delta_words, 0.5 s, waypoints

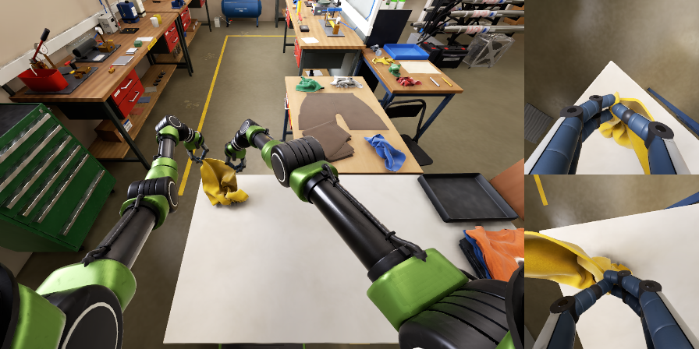R -117 719 600, -4 100 0, 100 4 -5, 0, tips 0 -6 143, 12 -2 143, -12 2 145. L -300 719 660, 0 100 0, 81 0 59, 0, tips 0 9 145, 12 -3 147, -12 -4 146. Base. Head 0 52. Camera 903, 0 79 62, 100 0 0

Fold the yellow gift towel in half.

R up 45 tipaway 0t500525484i500483490m500478487 L up 50 tipaway 0t500471482i500524485m500523487 E500500
